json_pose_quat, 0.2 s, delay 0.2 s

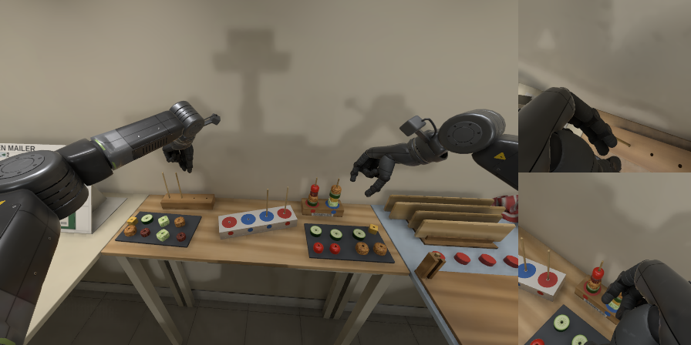R 539 -181 243, -11 33 -94, 94 34 1, 31, tips 15 15 124, 15 78 125, 6 43 75, -10 40 67, -21 39 59. L 632 360 189, 0 0 -100, -57 -82 0, 7, tips 14 -29 125, 20 -52 124, 6 -50 124, -10 -40 61, -21 -40 55. Base. Camera 91 14 543, 83 14 -54, 16 -99 0
{"right": {"position": [0.539, -0.181, 0.243], "rotation": [0.142, -0.564, -0.807, -0.104], "gripper": 0.031, "thumb": [0.015, 0.015, 0.124], "index": [0.015, 0.078, 0.125], "middle": [0.006, 0.043, 0.075], "ring": [-0.010, 0.040, 0.067], "little": [-0.021, 0.039, 0.059]}, "left": {"position": [0.632, 0.360, 0.189], "rotation": [0.001, 0.955, -0.296, -0.001], "gripper": 0.007, "thumb": [0.014, -0.029, 0.125], "index": [0.020, -0.052, 0.124], "middle": [0.006, -0.050, 0.124], "ring": [-0.010, -0.040, 0.061], "little": [-0.021, -0.040, 0.055]}, "base": [0.000, 0.000, 0.000]}

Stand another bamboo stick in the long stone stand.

{"right": {"middle": [0.006, 0.044, 0.074], "little": [-0.021, 0.039, 0.060]}, "left": {"position": [0.640, 0.422, 0.183], "rotation": [0.001, 0.957, -0.289, 0.000], "gripper": 0.006, "middle": [0.007, -0.050, 0.124], "ring": [-0.010, -0.040, 0.062], "little": [-0.020, -0.040, 0.055]}}
